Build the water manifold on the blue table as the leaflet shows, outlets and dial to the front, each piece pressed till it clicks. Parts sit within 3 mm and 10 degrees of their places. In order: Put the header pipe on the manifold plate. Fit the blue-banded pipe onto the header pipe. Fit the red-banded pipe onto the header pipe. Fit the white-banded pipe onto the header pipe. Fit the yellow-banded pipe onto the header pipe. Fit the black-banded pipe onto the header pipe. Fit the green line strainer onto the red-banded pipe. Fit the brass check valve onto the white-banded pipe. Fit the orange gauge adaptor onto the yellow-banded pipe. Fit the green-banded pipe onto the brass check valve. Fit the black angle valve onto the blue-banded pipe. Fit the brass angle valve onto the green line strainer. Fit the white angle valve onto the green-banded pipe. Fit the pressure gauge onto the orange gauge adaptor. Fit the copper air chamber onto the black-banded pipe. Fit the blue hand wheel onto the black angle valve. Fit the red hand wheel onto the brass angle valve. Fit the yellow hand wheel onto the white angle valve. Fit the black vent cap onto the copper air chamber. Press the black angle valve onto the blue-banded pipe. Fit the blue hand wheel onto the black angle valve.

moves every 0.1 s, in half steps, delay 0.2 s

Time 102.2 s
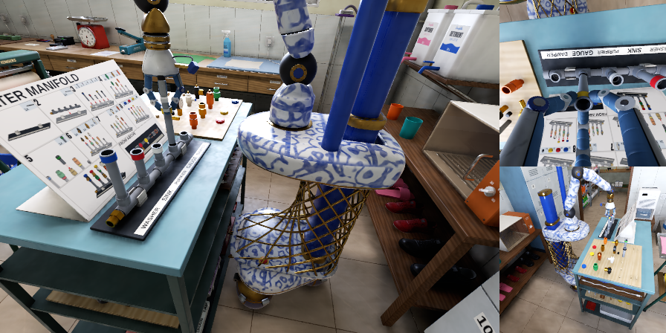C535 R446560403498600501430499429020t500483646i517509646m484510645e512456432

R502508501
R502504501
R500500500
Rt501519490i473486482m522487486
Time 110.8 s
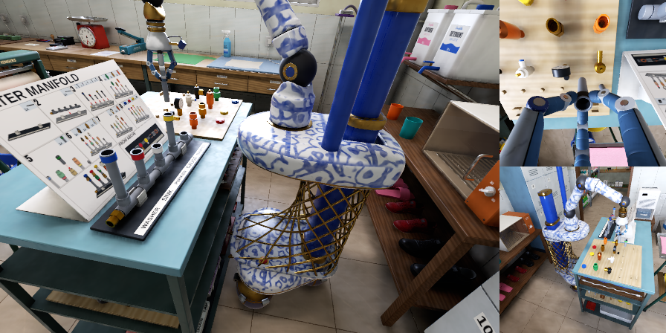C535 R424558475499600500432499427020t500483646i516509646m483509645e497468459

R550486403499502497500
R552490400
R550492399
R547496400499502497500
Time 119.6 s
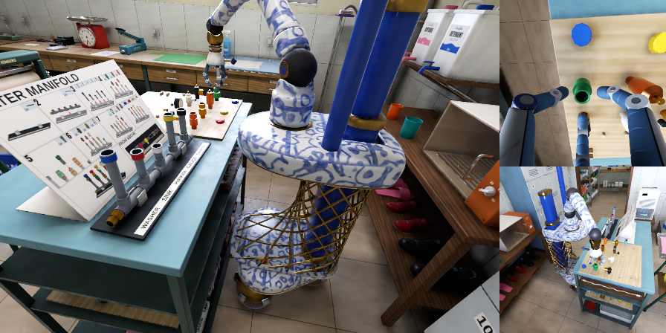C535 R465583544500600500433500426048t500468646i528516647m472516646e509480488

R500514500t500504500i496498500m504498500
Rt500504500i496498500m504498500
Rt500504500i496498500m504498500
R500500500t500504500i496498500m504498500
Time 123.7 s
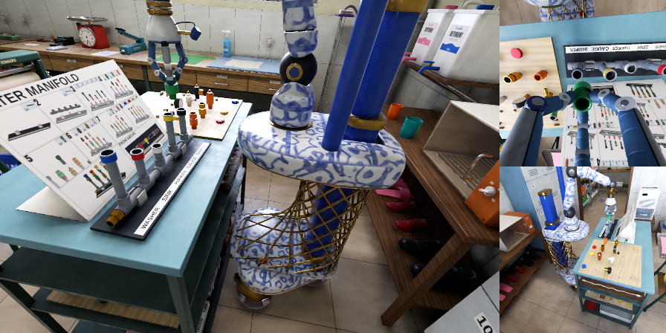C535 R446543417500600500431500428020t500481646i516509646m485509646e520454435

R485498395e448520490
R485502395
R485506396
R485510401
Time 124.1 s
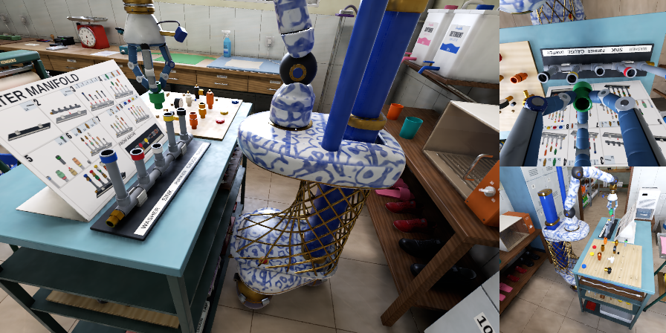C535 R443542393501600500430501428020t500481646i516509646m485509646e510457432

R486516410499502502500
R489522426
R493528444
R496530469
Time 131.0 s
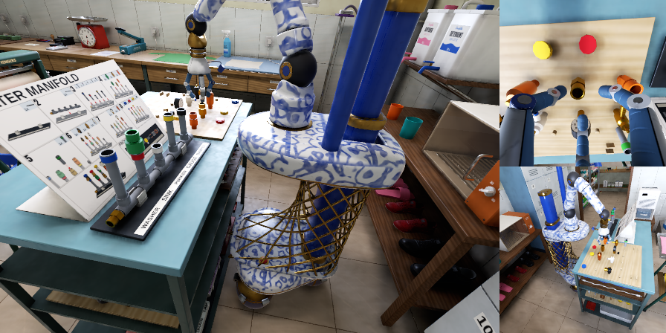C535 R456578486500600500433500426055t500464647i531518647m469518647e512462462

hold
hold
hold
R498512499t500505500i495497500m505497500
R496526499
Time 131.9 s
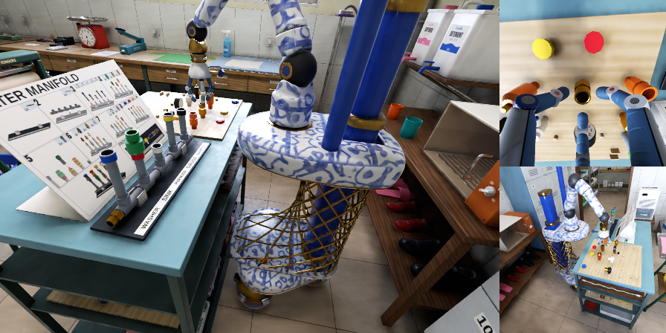C535 R455584487500600500433500426045t500469647i527516647m473515647e509464465

Rt500505500i495497500m505497500
Rt500505500i495497500m505497500
Rt500505500i495497500m505497500
Rt500505500i495497500m505497500
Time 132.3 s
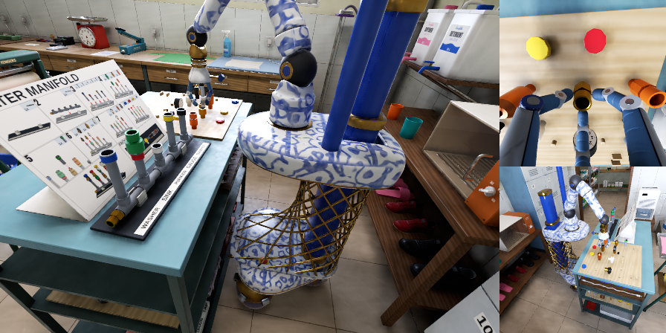C535 R455587487500600500433500426033t500475647i521512647m479512647e507466466

Rt500505500i495497500m505497500
Rt500504498i494497497m506497497
Rt500512494i484491491m515491491
Rt500519489i476486483m524486483
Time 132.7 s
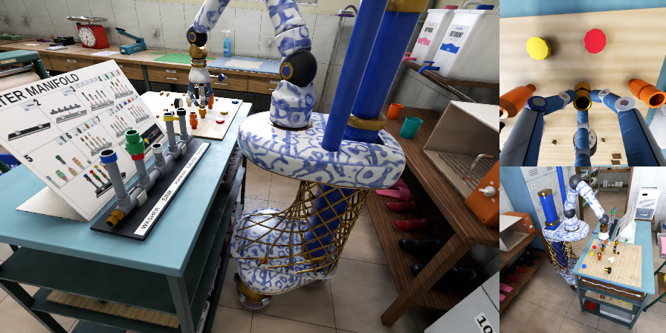C535 R455587487500600500433500426023t500480647i517510648m483510648e507466466

Rt500521489i474485482m526485482
Rm525486483
R500496500
R501474498
R503450491
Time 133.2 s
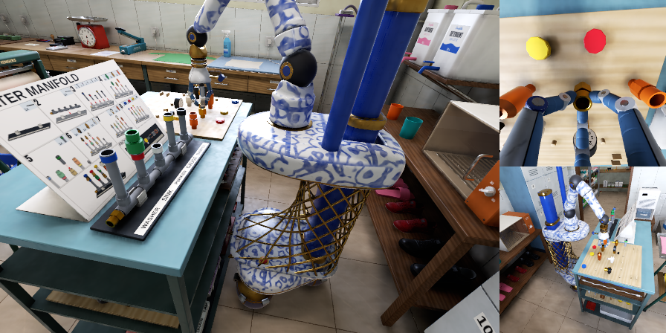C535 R455587487500600500433500426020t500481646i516510646m484508646e507466466

R506438466
R509436440
R512442421
R515450412
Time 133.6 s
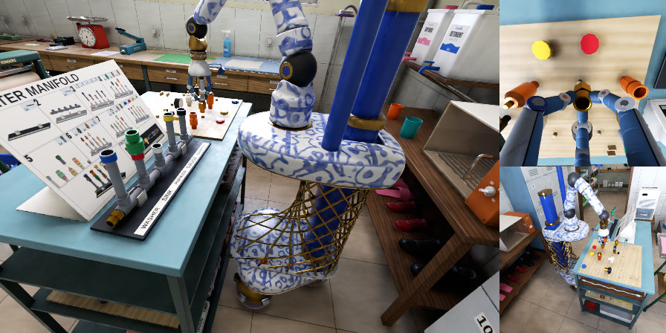C535 R456578484500600500433500426020t500481646i516510646m484508646e512461461

R513458407498502499500
R513462405
R512464404498502499500
R510464402i475484482m525487483
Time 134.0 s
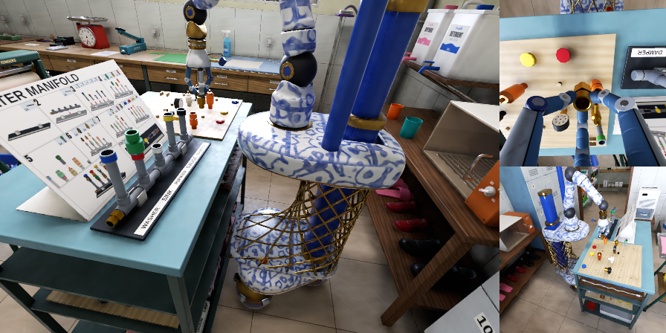C535 R459567465500600501432500426020t500481646i516510646m484508646e521455447

R509468401498502499500
R509470401
R507472400499502497500
R503472399
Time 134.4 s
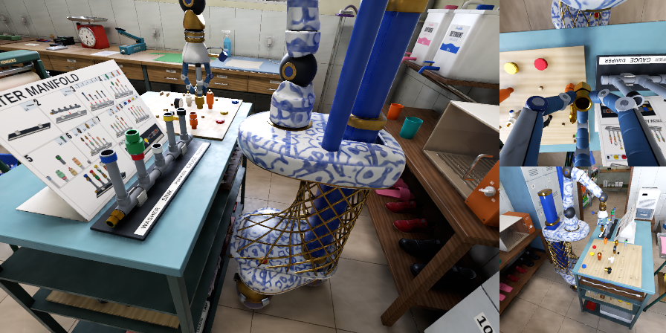C535 R461560444500600500431500427020t500481646i516509646m485508646e529452436

R497474397498502499500
R492478399
R487480397498502499500
R481484399
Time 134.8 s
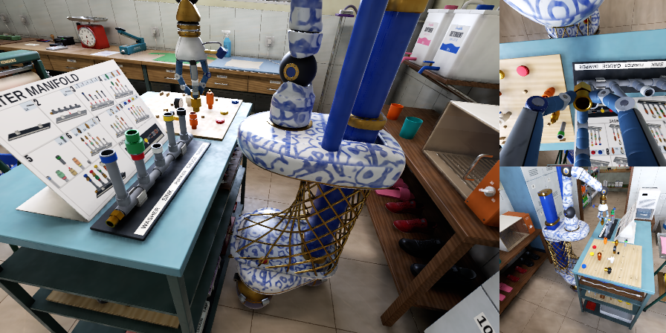C535 R462554422500600501430501428020t500481646i516509646m485509646e532452431

R469490404
R455496407497502501500i475484482m525488484e414518520
R444504420
R442512432
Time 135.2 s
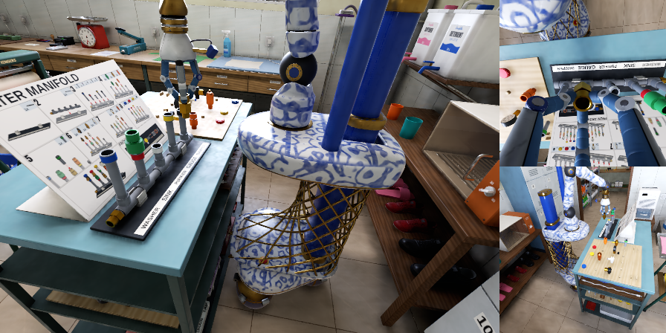C535 R458550400501600501430501429020t500481646i516509646m485509646e523453432

R448522449
R458528463
R475528480499500502500i475483482m521485485
R490524492
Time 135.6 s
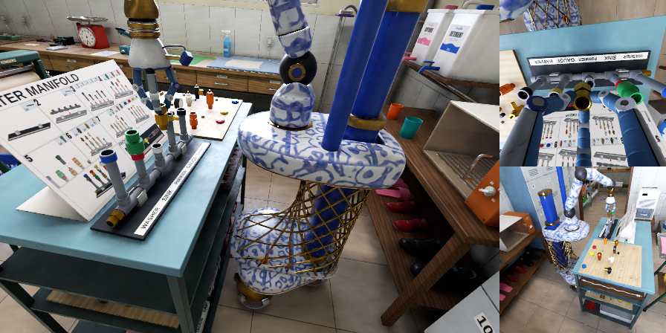C535 R446553385501600500429501430020t500481646i516510646m487511645e503460433

R499514497
hold
R499500502
Rm521484485
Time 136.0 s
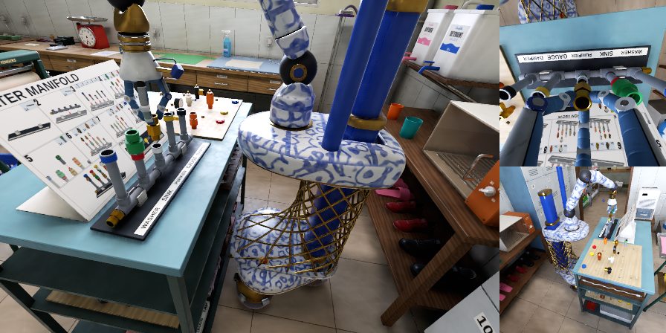C535 R443558382500600500429500430020t500481646i516510646m487510645e498463432

hold
hold
R497508501501494498500
R495518502499488496500
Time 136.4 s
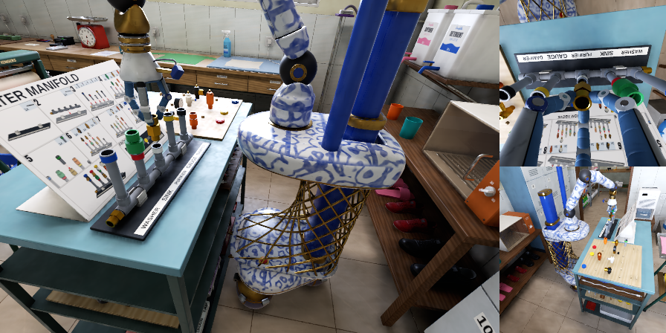C535 R442558383500600500429500430020t500481646i515510646m486510645e498463432

R495522502
R497520501t500521489i476483483m520484486
R502518501
R502516501
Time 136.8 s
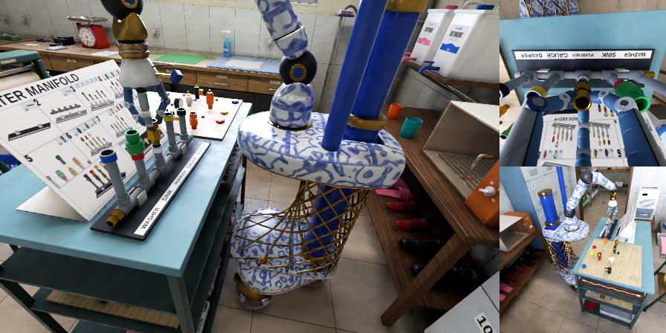C535 R442562383502600500433501426020t500481646i515509646m486510645e495464433

R500510500
hold
hold
R500510500t500524486i473480479m524482482
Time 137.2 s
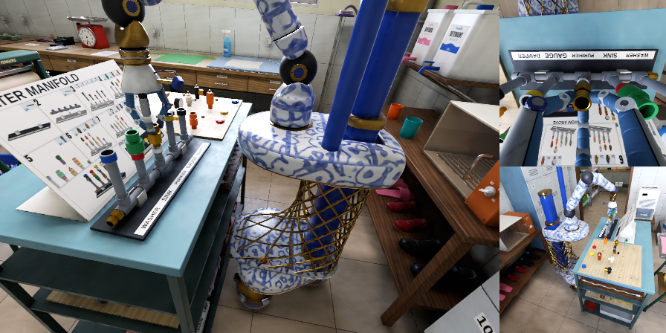C535 R442565383502600500433501426020t500480646i515509646m486509645e493465432

R500520500t500527484i471479476m526480479
R500524500
R502524501
R501528498i473480478
R500526500i470482478m530483478
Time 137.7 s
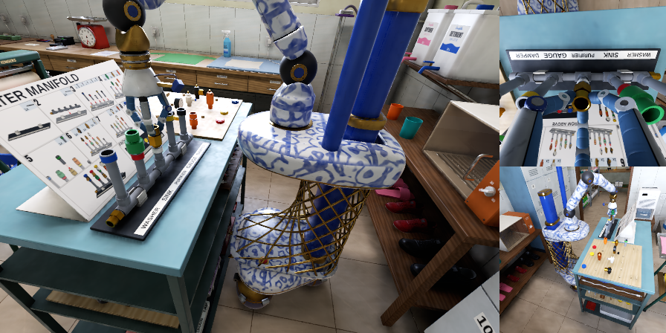C535 R442567383502600500433501426019t500480646i514509645m486508645e492466432

hold
hold
hold
R499512502
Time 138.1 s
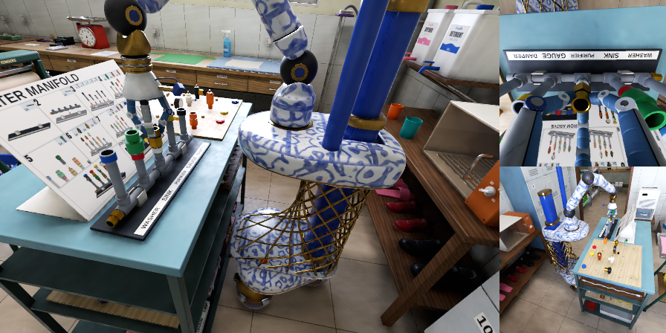C535 R442568383502600500433501426019t500480646i514509644m487509644e492466432

R501502503
R502496501
R500492500
hold
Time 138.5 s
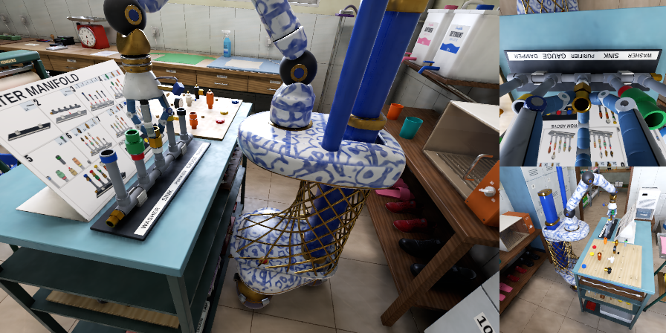C535 R442568383502600500433501426019t500480646i514510645m487509645e492466432

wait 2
R501496503t500514493i484489490m516490490
Rt500501500i499500500m501500500
Rt500499500i501500500m499500500
R500490500t500499500i501500500m499500500
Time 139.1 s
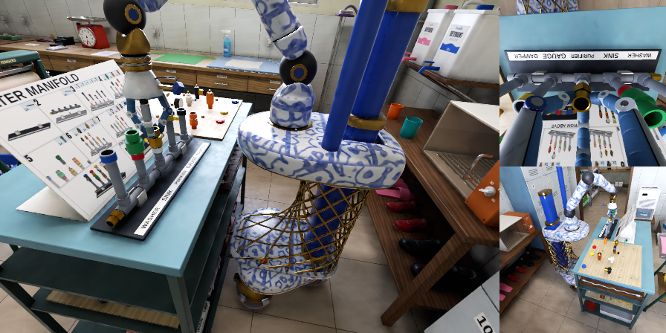C535 R442568383502600500433501426020t500480646i514510645m487510645e492466432

R499472502t500498499i501500499m499500499
R502454507t500498499i501501499m498501499
R507450532t500491500i509504500m490505500
R512458562t500486501i514507501m485507501
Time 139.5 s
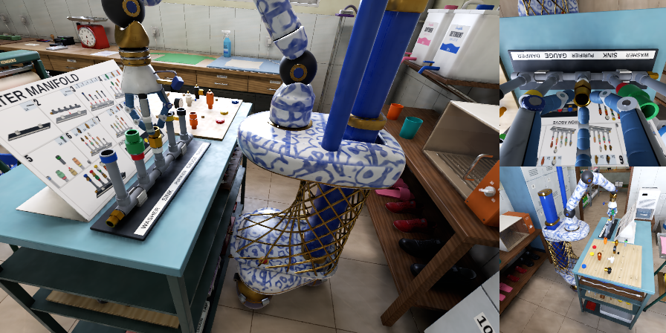C535 R442563383502600500433501426024t500477646i516511646m485511645e494465432

R515472582t500490501
R517484593m492504501
R517496598i503501500e552482526
R518502602502500501500i502500500e547484522
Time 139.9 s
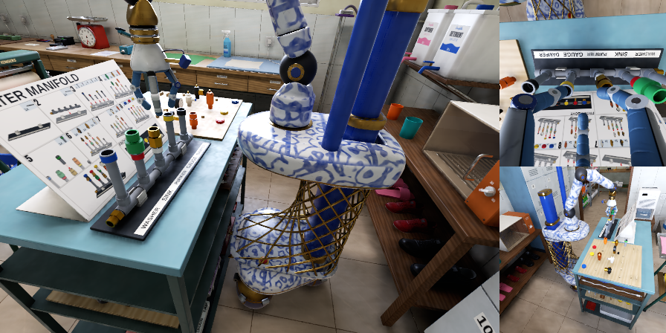C535 R444556397502600499433501426052t500465647i529517646m472517646e504459437

R517508600m499500500
R517512598
R515516599
R514522597500500500500
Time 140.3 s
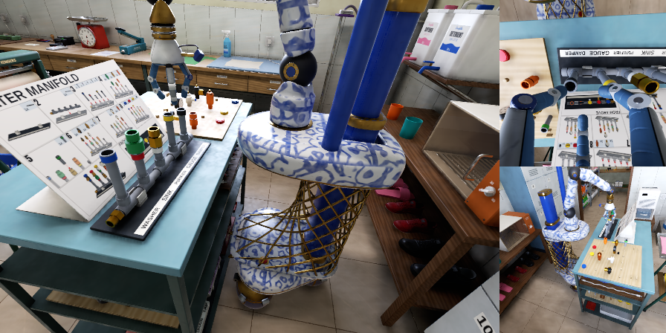C535 R448556419501600500433500426055t500464647i531518646m469518647e515456441

R511534593
R508544588
R504554582502500501500
R501558573
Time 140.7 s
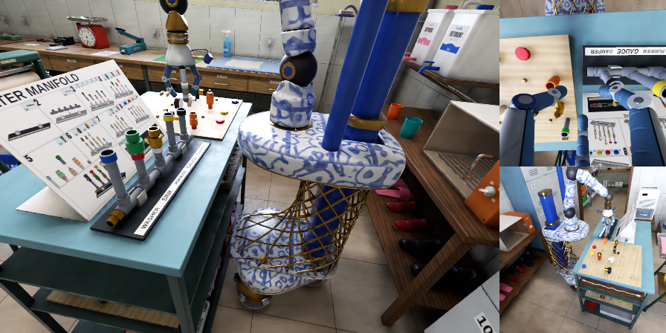C535 R451563440501600499433500426055t500464647i531518646m469518646e518455444

R501552560
R501544549
R501534537
R499526527
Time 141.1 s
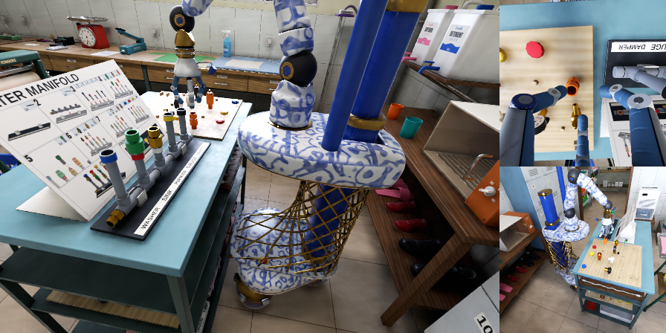C535 R451574455501600499433500426055t500464647i531518646m469518646e513458453

R499514515
hold
hold
hold
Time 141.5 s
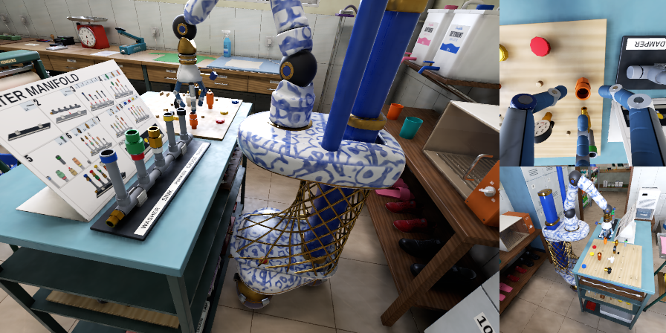C535 R451579460501600500433500426055t500464647i531518646m469518646e510461458

R500500500
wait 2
R500514500t500506500i496498500m504498500
R498528499
R496532499499498502500t500506500i496498500m504498500
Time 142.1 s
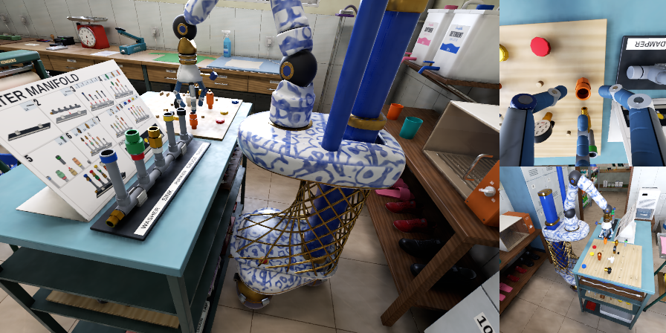C535 R451579460500600500433500426055t500465647i531518646m469518646e510461458

R498528499t500506500i496498500m504498500
R500522500t500506500i496498500m504497500
R500514500t500506500i496498500m504497500
Rt500506500i496498500m504497500
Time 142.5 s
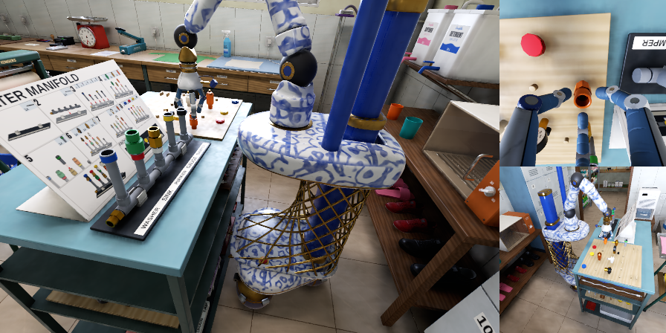C535 R451586460500600500433500425042t500473647i526515646m474515646e506463460

Rt500506500i496498500m504498500
Rt500506500i496498500m504498500
Rt500506500i496498500m504498500
Rt500506500i496498500m504498500
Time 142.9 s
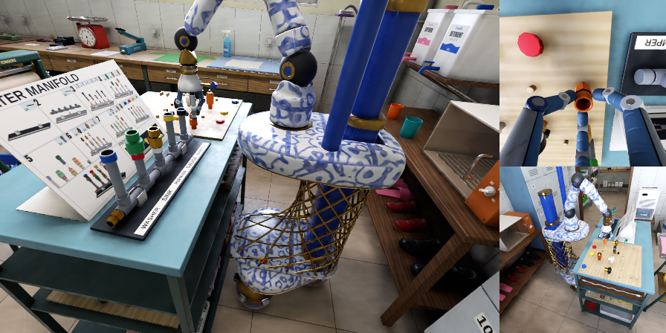C535 R451587460500600500433500425029t500481647i522513646m479512646e505464460

Rt500501499i500499500m504498500
Rt500502499i499499500m501500500
Rt500510495i489493495m510494495
Rt500518491i479488488m519489488
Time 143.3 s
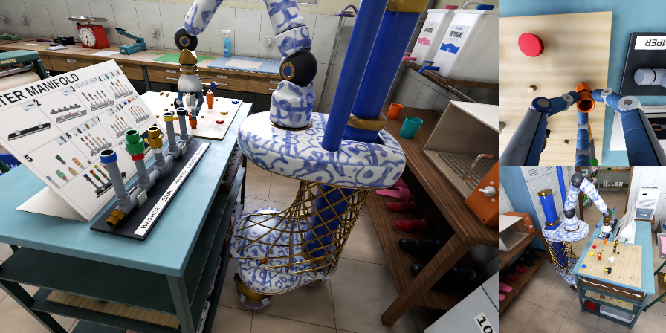C535 R451587460500600500433500425024t500484647i520512647m482511647e505464460

Rt500522487i473484482m525485483
R500496500t500521488
R501474498
R498448493t500520489
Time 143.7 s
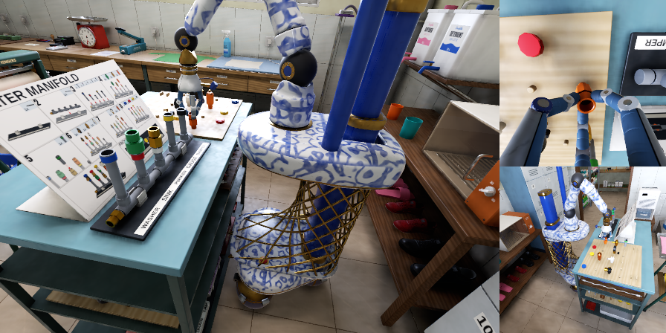C535 R451587460500600500433500425019t500487646i518512646m484509645e505464460

R496428475500502500500
R492420459
R491418443
R490420435501502498500
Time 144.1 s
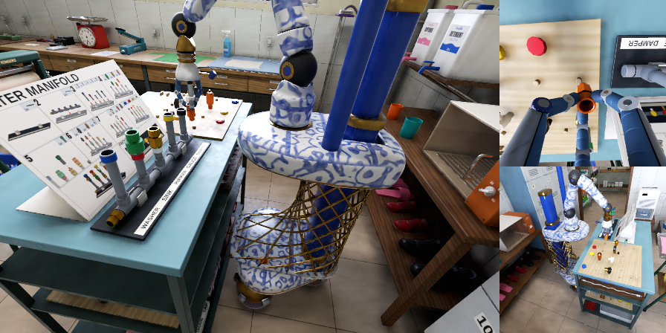C535 R450575456500600500433500426019t500487646i518512646m484509645e511460456

R489424430
R486428427498502499500
R490434424498504499500
R491438420i474483483m524487485
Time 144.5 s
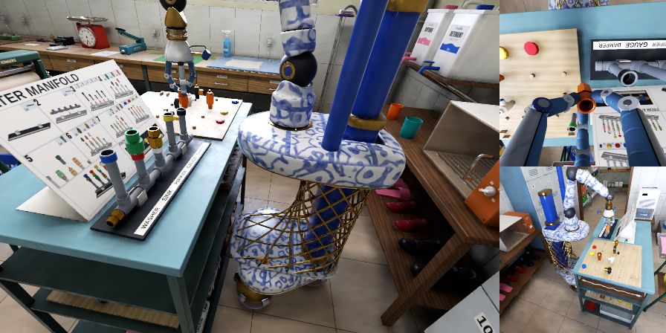C535 R448558442500600501432501427019t500487646i518512646m484509645e518455445

R495446415
R497452409498502499500
R499462410
R499474415500502500500
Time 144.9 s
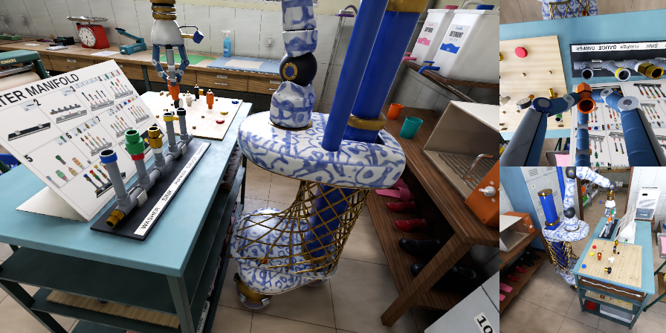C535 R447545423500600500431500428019t500487646i518512646m484509645e521454439

R499490427e476508502
R499502440
R500514466
R502522484
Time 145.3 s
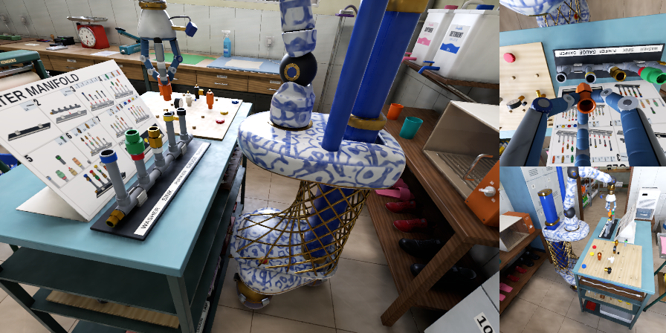C535 R446540406500600501429501429019t500487646i519512646m484509645e518454437

hold
R500504500
hold
hold
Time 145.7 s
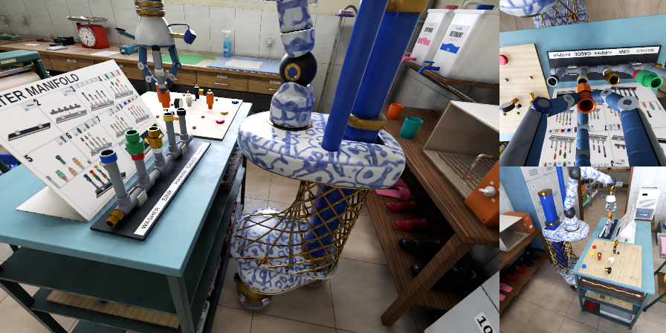C535 R447544402500600500430500429019t500487646i519512646m484509645e515455437

hold
R502510507492504504500m524488485
R505520510485508505500
R505522508490506505500
R503524503
R500522500
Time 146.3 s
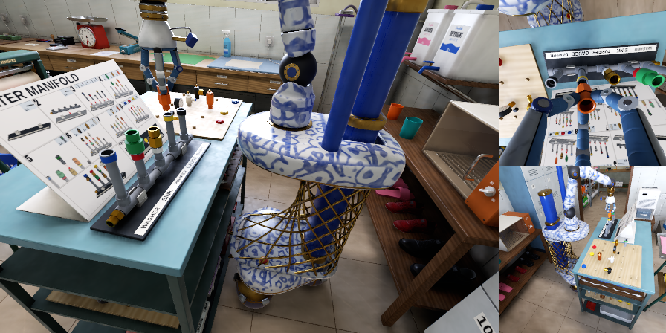C535 R447546403498600495428495431019t500487646i519512646m484510645e517455438

R500518500
hold
R500504500
hold
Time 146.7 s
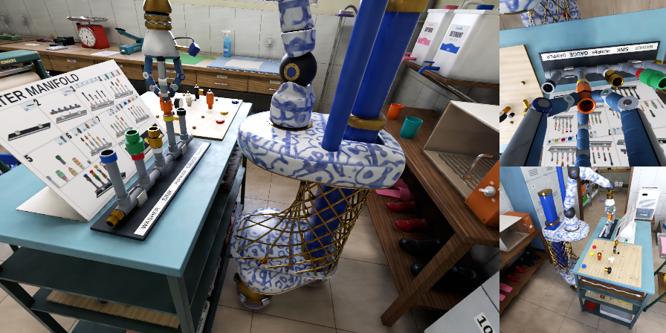C535 R447550404497600494427493432019t500487646i519512646m484510645e517455438

Rt501519490
R500506500t501522487i470481478m527485482
R500512500t501524485i467480475m530484479
R500520500t501524485
R500526500t501525485
R500526500t501524485
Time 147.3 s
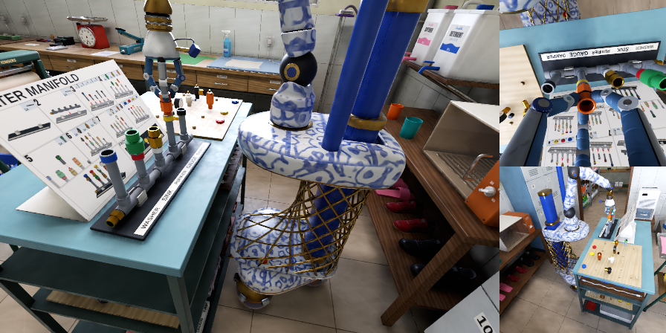C535 R447551404497600493427493432019t500487646i519511646m484510645e516455438

R500530500t500525484i468480477m530482478
R498528499
hold
hold
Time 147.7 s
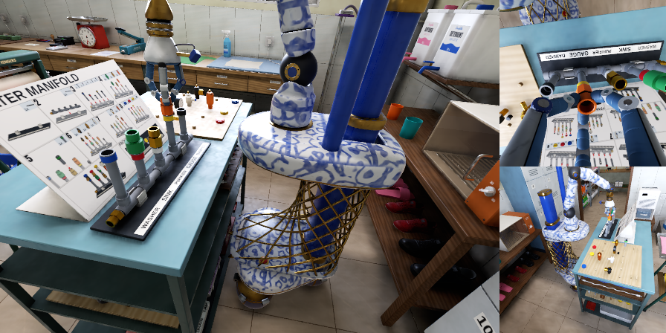C535 R447554404497600493427493432018t500488645i519512645m485510644e515455439

R500518500
R502512501
R502510501
R502506501
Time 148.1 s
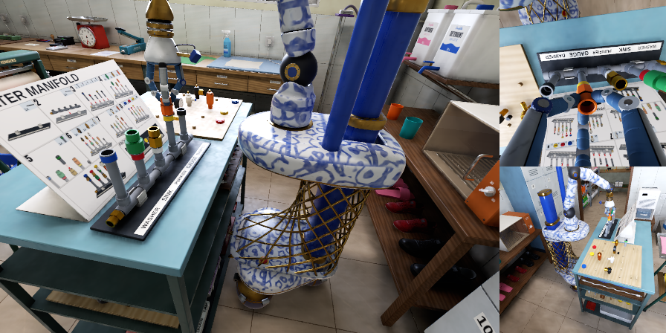C535 R447554404497600493427493432018t500488645i519512645m485510644e515455439

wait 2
R499502502t500523486i469481479m528483480
R499498502t500520489i472483483m525485484
R500496500t500518490i474484485m522486486
R500494500t500517490i476485486m521487487
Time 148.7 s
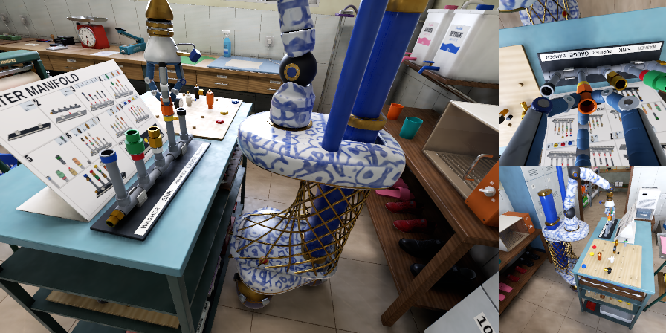C535 R447553404497600493427493432019t500488645i519512646m485510645e516455439

Rt500517491i477486487m520488488
Rt500516492i478487488m519489489
hold
Rt500515492i479487489m518489490
Rt500512494i484490492m514492493
Rt500504498i494497498m505497498
R499498502t500499500i501500500m500500499
Rt500499500i501500500m499500500
R499494502t500499499i501501499m499501499
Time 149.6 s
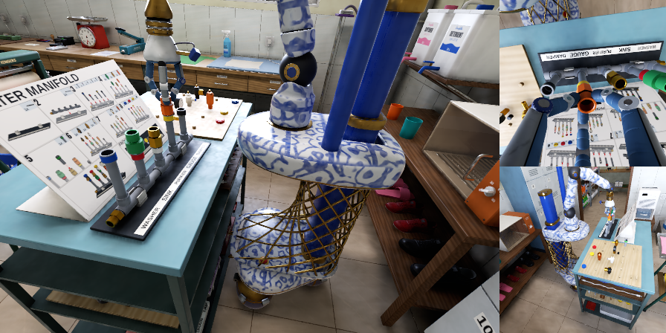C535 R447553404497600494427494432021t500486646i520512647m484510646e516455438

R501474503t500498499i501501499m498501499
R498454506t500492500i504502499m495503500
R485456529500498500500t500485501i509505500m489506501
R471472555t500482500i512507500m486508501
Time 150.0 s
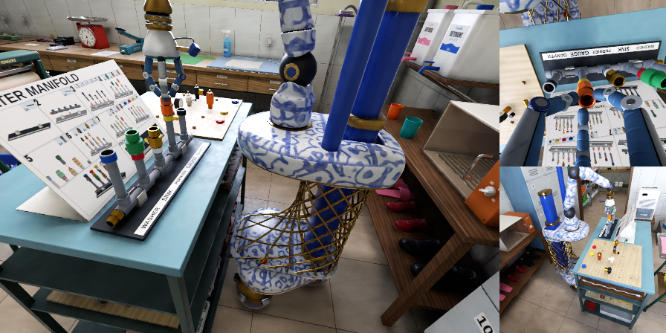C535 R447549405497600494427493432026t500484646i523514646m482511645e517455438

R462496575501498498500t500487500i508505500m490505501
R458514585503498499500i503501500m495502500
R458528587503496499500i499499500m499500500
R458536587503496499500i498498500
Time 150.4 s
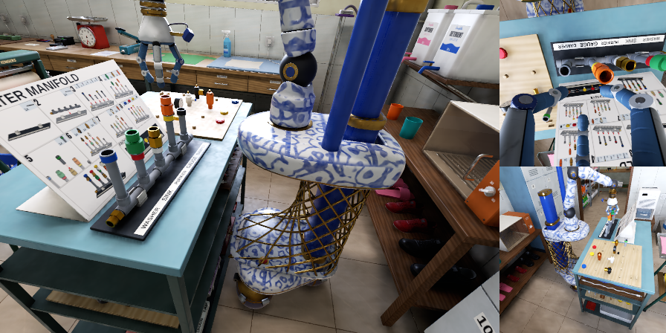C535 R441545417498600494428494431056t500465646i533520646m469518646e517455440

R458542585504496499500i498499500
R459544583
R459544579504498501500
R456546580504496499500e455538547
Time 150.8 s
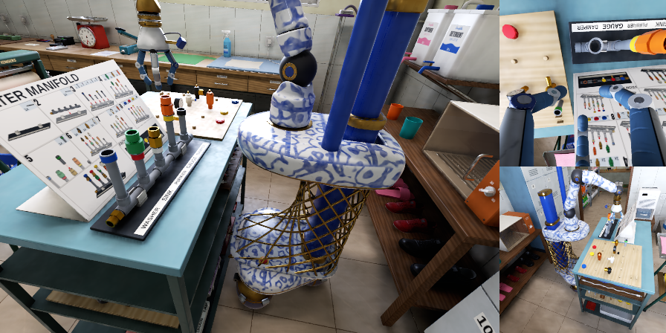C535 R432553436499600496430496429056t500464646i532518646m469518646e508460449

R454548575
R449552571504498501500
R445554563504498501500
R443552552504496501500
